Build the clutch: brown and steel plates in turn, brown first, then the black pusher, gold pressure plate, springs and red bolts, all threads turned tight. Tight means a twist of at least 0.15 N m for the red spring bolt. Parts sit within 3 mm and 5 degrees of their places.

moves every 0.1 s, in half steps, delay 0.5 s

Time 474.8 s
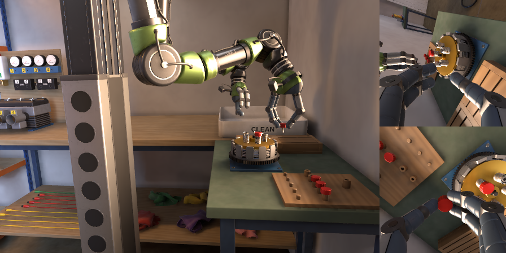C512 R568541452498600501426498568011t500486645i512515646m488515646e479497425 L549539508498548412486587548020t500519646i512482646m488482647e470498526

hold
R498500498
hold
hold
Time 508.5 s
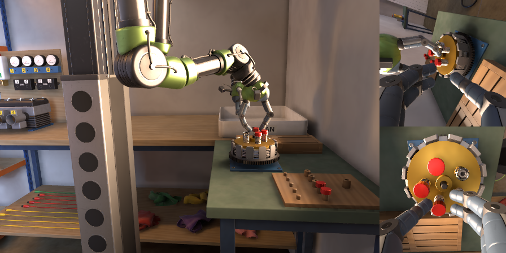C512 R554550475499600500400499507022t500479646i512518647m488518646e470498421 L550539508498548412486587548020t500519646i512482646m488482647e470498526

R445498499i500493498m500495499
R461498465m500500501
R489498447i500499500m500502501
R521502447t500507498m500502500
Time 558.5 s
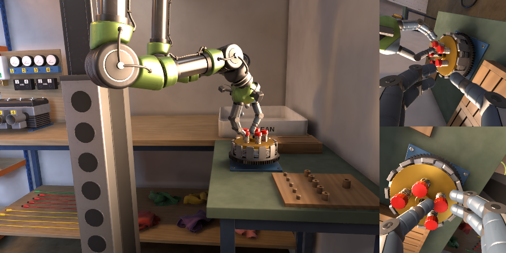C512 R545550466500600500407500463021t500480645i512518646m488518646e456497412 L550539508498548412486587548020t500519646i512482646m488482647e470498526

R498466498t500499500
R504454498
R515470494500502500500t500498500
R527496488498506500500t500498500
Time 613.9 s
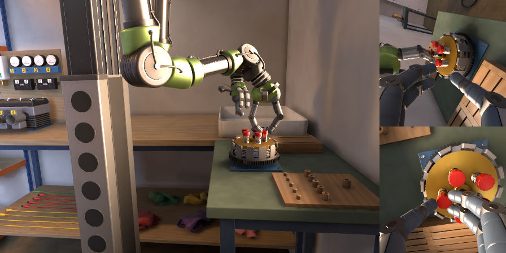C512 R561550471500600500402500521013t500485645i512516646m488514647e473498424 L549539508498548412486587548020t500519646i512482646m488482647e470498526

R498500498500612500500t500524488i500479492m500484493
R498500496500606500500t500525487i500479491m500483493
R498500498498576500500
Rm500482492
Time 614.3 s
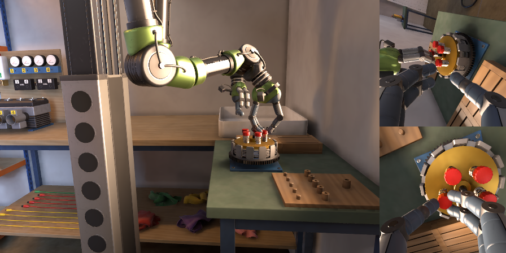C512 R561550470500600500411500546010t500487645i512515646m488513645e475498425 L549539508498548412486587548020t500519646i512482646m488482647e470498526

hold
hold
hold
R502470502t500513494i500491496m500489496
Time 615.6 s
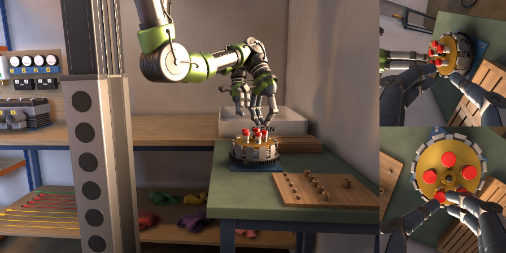C512 R558544472500600500446500584011t500486645i512513646m488514646e482496432 L550539508498548412486587548020t500519646i512482646m488482647e470498526

R504520498
R507532495
R504526498502500500500
R500514498
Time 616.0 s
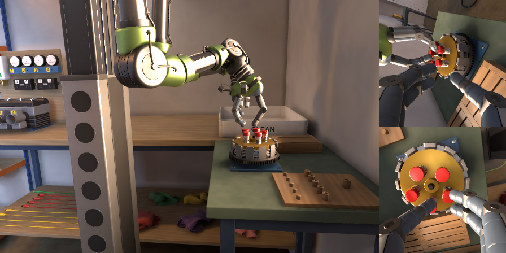C512 R547545477500600499403500523020t500481646i512518647m488518647e469498421 L549539508498548412486587548020t500519646i512482646m488482647e470498526

Rt500498500
hold
Rt500497501
Rt500502501i500496500m500496500
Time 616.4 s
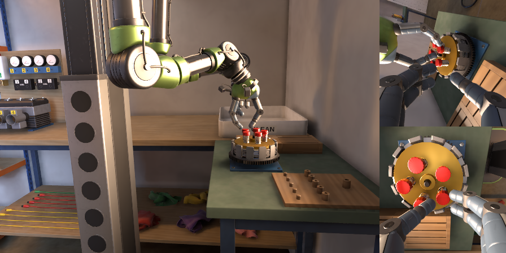C512 R546548477500600499400501504020t500481646i512518647m488518647e466498419 L550539508498548412486587548020t500519646i512482646m488482647e470498526

R500500500t500503501i500495500m500495500
R500500502498500502500t500504500i500495500m500495500
Rt500500499i500499500m500495500
Rt500505498i500495498m500496498
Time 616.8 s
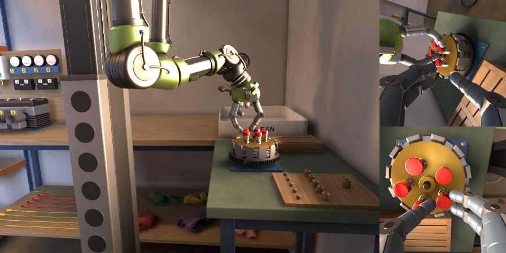C512 R546550477501600500400501504019t500482645i512518647m488518647e466498418 L549539508498548412486587548020t500519646i512482646m488482647e470498526

Rt500515494i500487495m500489495
R498500500t500524489i500480492m500483492
R498502500t500519491i500484493m500487494
R498502500502506500500t500516493i500485494m500488495
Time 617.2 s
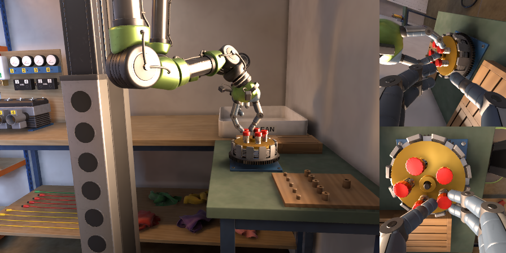C512 R546550477500600500400500504014t500484646i512516647m488515647e466498418 L549539508498548412486587548020t500519646i512482646m488482647e470498526

R498502500502538500500
R498502498500574500500t500518491i500482492m500486494
R498502498500600500500t500521489i500481491m500484493
R500502498498610500500t500523488i500479491m500482492
R500502498500614498500
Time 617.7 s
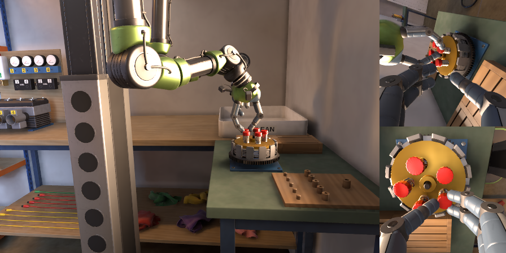C512 R547550477500600499400500504010t500487644i512515647m488513646e467498419 L550539508498548412486587548020t500519646i512482646m488482647e470498526

R500500500498608498500i500481492
R502500502500576498500i500483492m500479491
R504500503498540498500i500485493m500478490
hold
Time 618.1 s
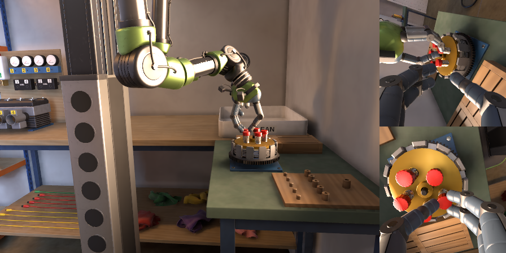C512 R547550477499600500410499544009t500487644i512514646m488513646e470498422 L549539508498548412486587548020t500519646i512482646m488482647e470498526

Ri500488494m500476490
hold
R507494505t500517492i500491496m500482493
R506470503t500506498i500497499m500493498
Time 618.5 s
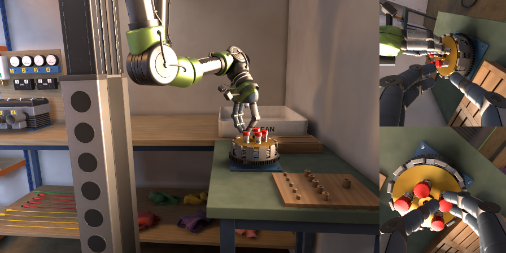C512 R546550476499600500447500585008t500487644i512510645m488516646e477497429 L549538508498548412486587548020t500519646i512482646m488482647e470498526

R506448503502498498500t500499500i500501500m500501500
R519454508502476498500t500497500i500502500m500502500
R527484507500452500500t500493501i500506500
R535506506500432500500t500494502i500507501
R535506506500426500500i500506501m500501500
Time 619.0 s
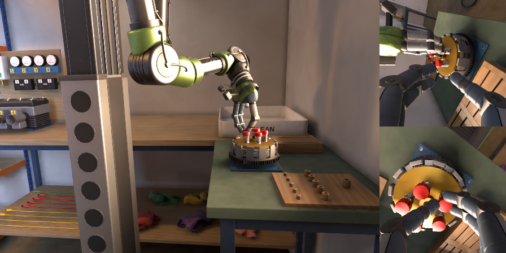C512 R546550476499600499450500586009t500487644i512509645m488516646e478497430 L549538508498548412486587548020t500519646i512482646m488482647e470498526

R537502505500424500500t500497501
R535498508500428498500
R523500505502450498500i500502500
R506506501502474498500
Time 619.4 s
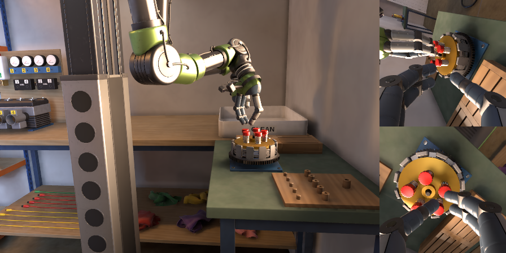C512 R549544478500600500439500580012t500485644i512512645m488517646e478497430 L550539508498548412486587548020t500519646i512482646m488482647e470498526

R494520499
R492532497
R494528497
R496514499
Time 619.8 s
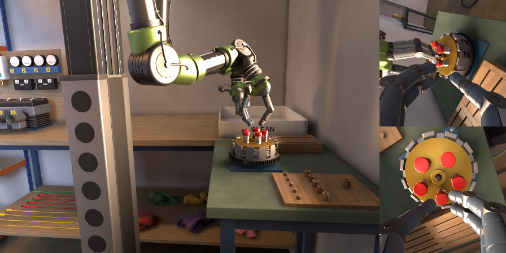C512 R556545479499600499411499545019t500481645i512517646m488518647e477497429 L549539508498548412486587548020t500519646i512482646m488482647e470498526

hold
Ri500501501
hold
Rt500504500i500498501m500496500
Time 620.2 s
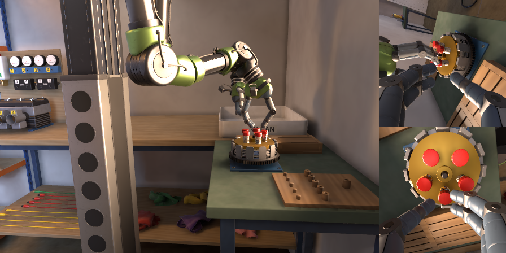C512 R556548479500600500406500534020t500481645i512519646m488518647e476498427 L549539508498548412486587548020t500519646i512482646m488482647e470498526

Rt500505500i500501501m500495500
R498502500
Rt500505500i500502500m500495500
Rt500504498i500496499m500496499
Rt500514494i500488496m500489496
Rt500522488i500481492m500483491
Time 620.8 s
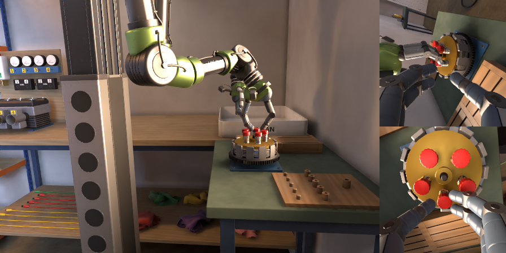C512 R556550479500600500406500535019t500481645i512517646m488518647e476498427 L549539508498548412486587548020t500519646i512482646m488482647e470498526

Rm500483492
R496502501500506500500t500516492i500487495m500488495
R496502499500530500500
R498502498500556500500
R498502496500576500500t500519491i500485494m500487494
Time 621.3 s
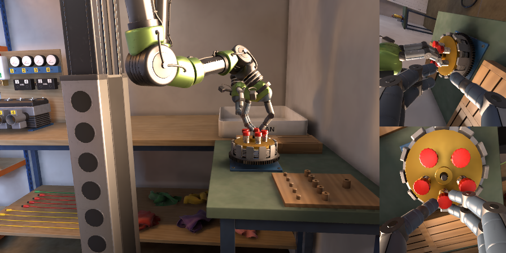C512 R556550479500600500406500535012t500486645i512516646m488514647e476498427 L549539508498548412486587548020t500519646i512482646m488482647e470498526

R498502496500586500500t500521490i500483494m500485494
R498500498500588498500t500523488i500482493m500483492
R498500498500584498500
R500500500498560498500i500485494m500480491
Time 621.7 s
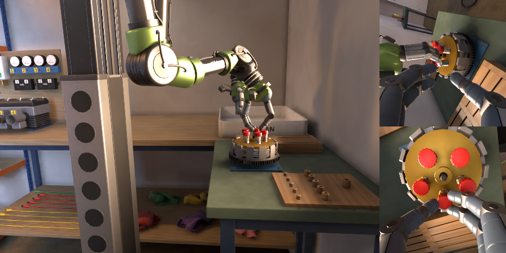C512 R556550479500600500408500539010t500486644i512515646m488512646e476498428 L549539508498548412486587548020t500519646i512482646m488482647e470498526

Ri500486494
Ri500487494m500477490
hold
hold
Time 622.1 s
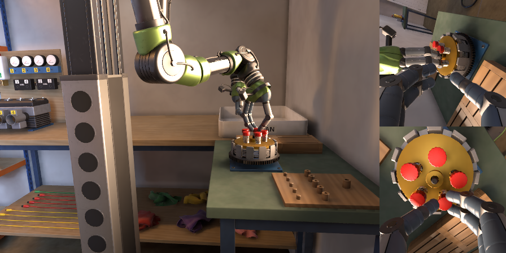C512 R556550478499600500436499577009t500487644i512513645m488514646e482496433 L549539508498548412486587548020t500519646i512482646m488482647e470498526

R504470501t500512495i500494498m500488496
R500446500502498500500t500499500i500499500m500499500
R488452485502472500500t500498500i500501500m500501500
R470484468500442500500t500491502i500505500m500506501
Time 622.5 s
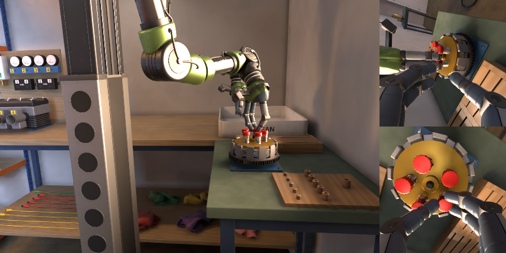C512 R555550478500600499457500590009t500487644i512511645m488515646e485495436 L549539508498548412486587548020t500519646i512482646m488482647e470498526

R454506454500420498500t500493502i500507501m500505501
R449506450500412498500i500506501m500503500
R451500450500410500500t500497501i500504501
R456500455500416500500t500498501m500501500
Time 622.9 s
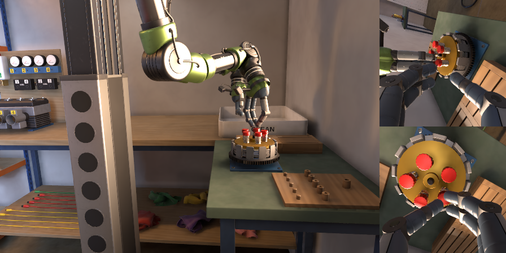C512 R556545478500600500456500590003t500491642i512510645m488512645e485495436 L550539508498548412486587548020t500519646i512482646m488482647e470498526

R474502473500440500500
R491508491
R502520504
R503532506
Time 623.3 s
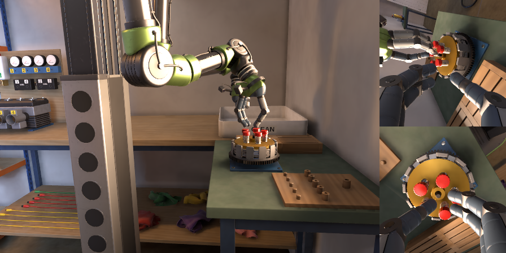C512 R549545471500600500420500561017t500482645i512516646m488518646e474498425 L549539508498548412486587548020t500519646i512482646m488482647e470498526

R501528504
hold
hold
Rt500497501
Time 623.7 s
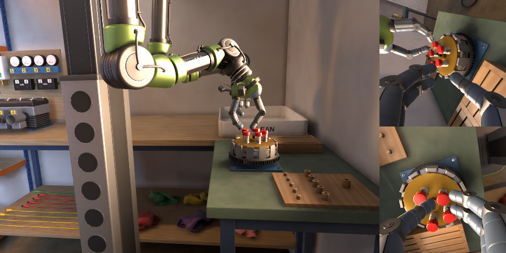C512 R545546467500600500405500531020t500481645i512518646m488518646e463498416 L549539508498548412486587548020t500519646i512482646m488482647e470498526

R500500498
Rt500498501i500497501m500496500
R502500500m500495500
Rt500499500i500496500
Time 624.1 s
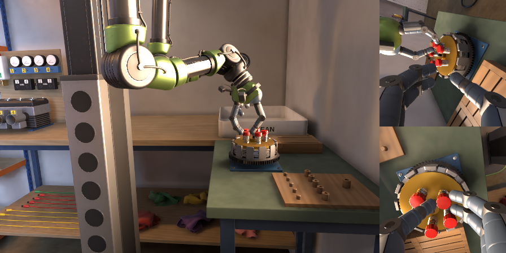C512 R545550468500600500405500531018t500482645i512518646m488518646e464498416 L549539508498548412486587548020t500519646i512482646m488482647e470498526

Ri500494500m500495500
Rt500503499i500496498m500497499
Rt500513495i500489495m500490496
R502500500t500522490i500482492m500483492
R502502500502500498500t500523488i500480491m500481491
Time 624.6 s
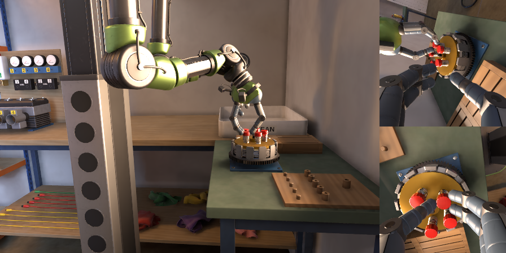C512 R545550468500600500405500531016t500483645i512516647m488516647e464498416 L549539508498548412486587548020t500519646i512482646m488482647e470498526

R500502500502504498500t500519491i500481492m500483492
R500502500500528498500t500521490i500479491m500481491
R500502498500556500500
R500502498500578500500
R500502498500586500500
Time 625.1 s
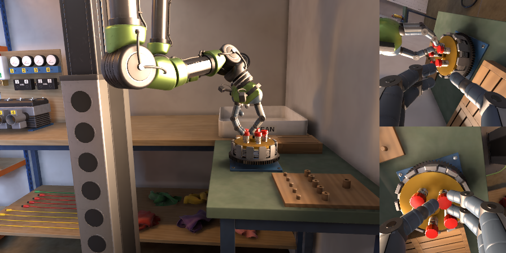C512 R545550468499600500405500532010t500486644i512514646m488513646e464498417 L549539508498548412486587548020t500519646i512482646m488482647e470498526

R500502498500588500500
R500502498500584500500
R502502498500560500500
hold
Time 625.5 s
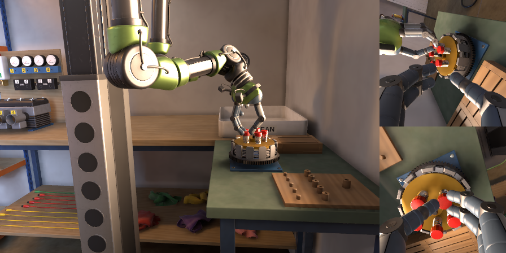C512 R545550467500600500413500549009t500487643i512514646m488513646e466498418 L549539508498548412486587548020t500519646i512482646m488482647e470498526

R504502501500512498500
R504502501t500520490i500482491m500478490
hold
R504498501t500515493i500486494m500483493
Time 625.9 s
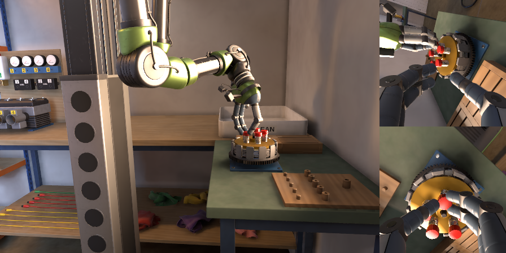C512 R545550467500600500447500585009t500487643i512513646m488514646e472498423 L549539508498548412486587548020t500519646i512482646m488482647e470498526

R504472499t500505498i500495498m500494498
R506450501500498500500t500499500i500501500m500501500
R525456505500478500500t500497500i500502500m500501499
R543484508500454500500t500494502i500506501m500505501
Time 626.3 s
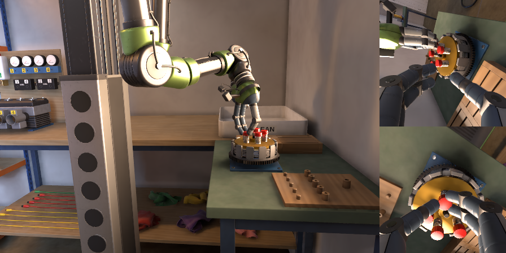C512 R545550467500600500454500589009t500487643i512512646m488514646e473498425 L549539508498548412486587548020t500519646i512482646m488482647e470498526

R558504511500436500500t500495502m500504501
R562504512500428498500t500496502
R562500512500428498500i500502500m500502500
R558500513500432498500t500498501
R537502507500452498500t500498501m500501500
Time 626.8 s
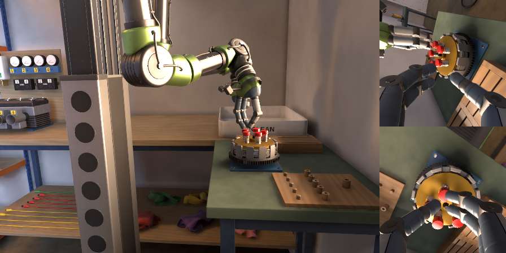C512 R546544467500600500451500587008t500488643i512513646m488514646e474498425 L549539508498548412486587548020t500519646i512482646m488482647e470498526

R510508503
R492520499t500499500
R488530498
R492526497
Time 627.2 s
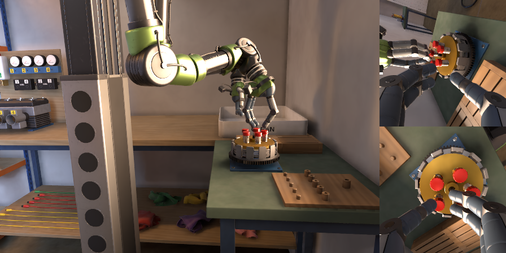C512 R557545469499600500421500561018t500482645i512518647m488518646e476498427 L550539508498548412486587548020t500519646i512482646m488482647e470498526

R496514499
hold
hold
hold
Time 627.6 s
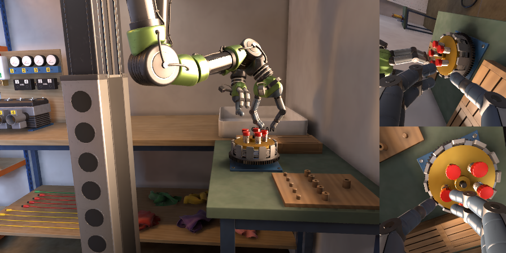C512 R562547470500600499410500543020t500481646i512518647m488518646e477498427 L550539508498548412486587548020t500519646i512482646m488482647e470498526

Rt500505500i500495500m500496501
R496500502502500500500
Ri500499500m500501500
Rt500505500i500501500
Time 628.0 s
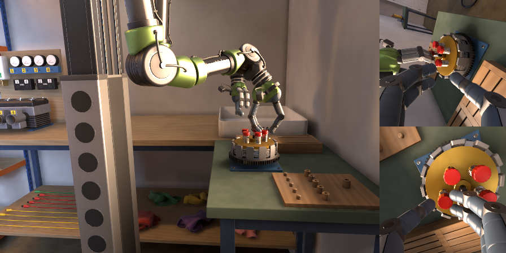C512 R561550470500600500410500543020t500481645i512518647m488517646e476498426 L549539508498548412486587548020t500519646i512482646m488482647e470498526

Rt500509496i500492497m500493497
Rt500518492i500483494m500485495
Rt500524486i500477490m500478491
R498502500500504500500t500518491i500482493m500485495
R498502500500528500500t500516492i500485494m500489496
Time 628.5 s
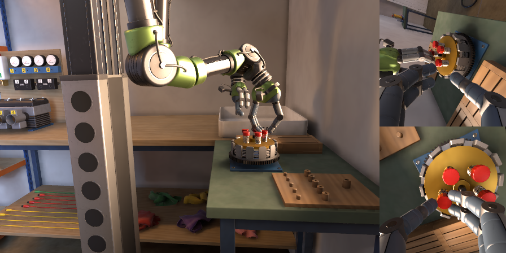C512 R561550470500600500410500543014t500484646i512516647m488515647e476498426 L549539508498548412486587548020t500519646i512482646m488482647e470498526

R498502498500556500500t500518491i500483493m500487495
R498502498500578500500t500521489i500481492m500485494
R498502498498586500500t500523487i500480491m500483492
R498500498498588500500t500523488
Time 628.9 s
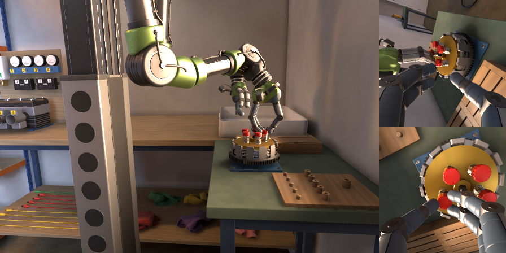C512 R561550470500600501410500543010t500487645i512515646m488512645e476498426 L550539508498548412486587548020t500519646i512482646m488482647e470498526

R500500500500584500500m500481492
R502500500500560500500i500483492
Ri500484493m500478491
R504500503
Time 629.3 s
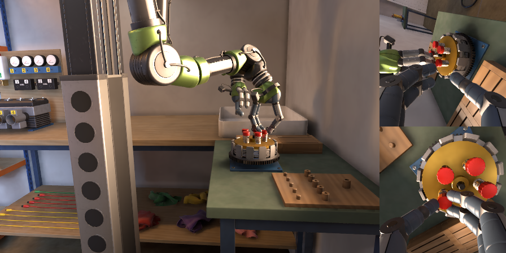C512 R561550470500600501420499560010t500487644i512514646m488512646e479497429 L549539508498548412486587548020t500519646i512482646m488482647e470498526

R504500503500504498500
hold
hold
R504470501t500517492i500490495m500482493
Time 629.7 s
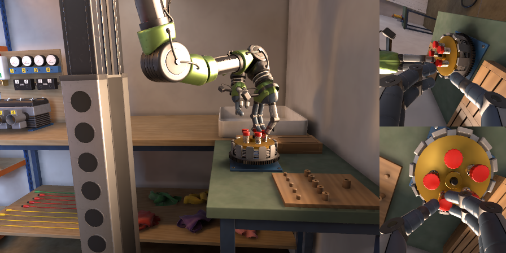C512 R560550470499600501462499592009t500487644i512511645m488515646e485496433 L549539508498548412486587548020t500519646i512482646m488482647e470498526

R500446502500496498500t500506498i500496499m500494498
R482452498500468498500t500499500i500501500m500500499
R457484492500436500500t500488504i500508502m500509502
R436506486500412500500t500489503i500510502m500509502
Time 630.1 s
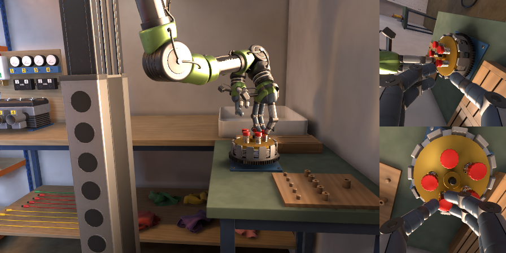C512 R560550470499600500465499594009t500487644i512511645m488515646e486495434 L549539508498548412486587548020t500519646i512482646m488482647e470498526

R429506485500402500500t500493502
R432500487500400498500t500496501
R438500488500406498500i500502500
R463502493500436498500
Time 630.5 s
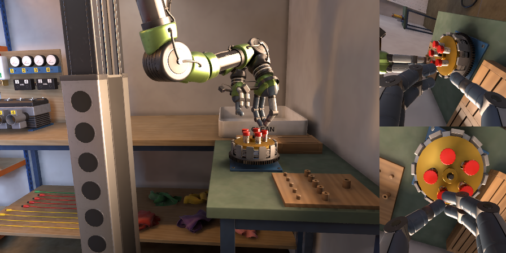C512 R560544470500600500461500592000t500493642i512508644m488510645e485496433 L550539508498548412486587548020t500519646i512482646m488482647e470498526

R488508498500468500500
R504520501
R506532501
R502528502
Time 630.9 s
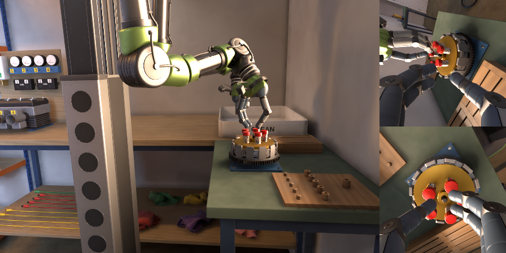C512 R549545468499600500418500557019t500482645i512517646m488518647e470498422 L549539508498548412486587548020t500519646i512482646m488482647e470498526

hold
Rt500498501
Rt500497501
hold
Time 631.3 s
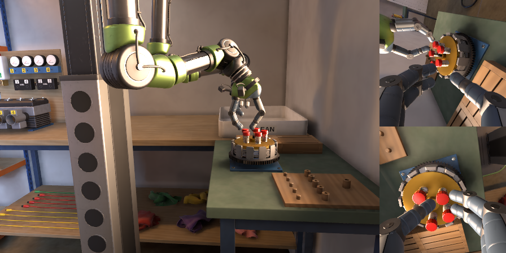C512 R545546467500600500405500531020t500481645i512518646m488519647e464498416 L549539508498548412486587548020t500519646i512482646m488482647e470498526

Rt500502501i500496500m500496500
R502500498t500504501m500495500
Ri500496500m500495500
Rt500499500i500501500m500495500
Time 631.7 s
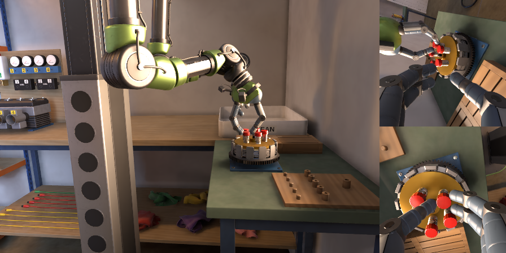C512 R545550468500600500405500531019t500482645i512518646m488519647e464498416 L549539508498548412486587548020t500519646i512482646m488482647e470498526

Rt500505497i500495498m500496498
Rt500515493i500487495m500489495
R500502500t500523489i500481493m500483492
Rt500517492i500485494m500486494
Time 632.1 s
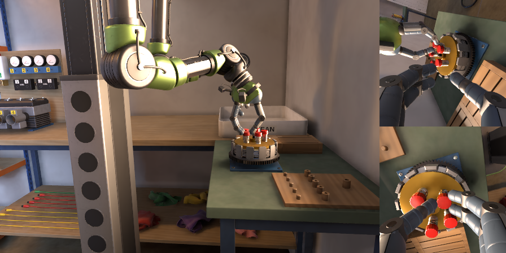C512 R545550468500600500405500531014t500484646i512516647m488516647e464498416 L549539508498548412486587548020t500519646i512482646m488482647e470498526

R498502500500504500500t500517492
R498502500500528500500t500518491i500483493m500484493
R498502498500556500500t500521490i500481492m500482493
R500502498500578500500t500523488i500480491m500481492
R500502498500586500500
R500502498500588500500
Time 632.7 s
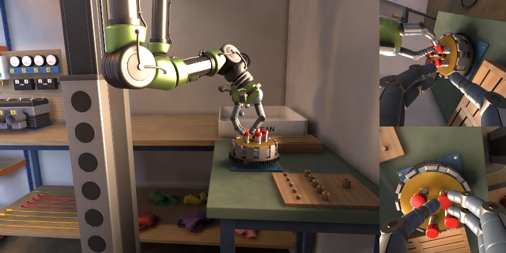C512 R546550467500600500405500531010t500487644i512515646m488514646e464498416 L549539508498548412486587548020t500519646i512482646m488482647e470498526

R500502500500584498500m500480491
R502502500500560498500
Rt500522489i500484493m500477490
hold
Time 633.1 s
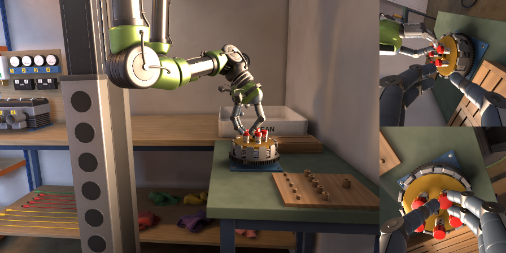C512 R545550467499600500416500555009t500487644i512515646m488514646e467498419 L549539508498548412486587548020t500519646i512482646m488482647e470498526

hold
R500500500500500500500
hold
hold
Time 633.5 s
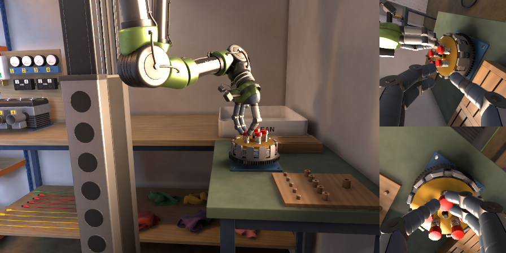C512 R545550466500600500451500587009t500488644i512512645m488516646e472498424 L549539508498548412486587548020t500519646i512482646m488482647e470498526

hold
R498500500500500500500
Ri500486494m500475489
hold
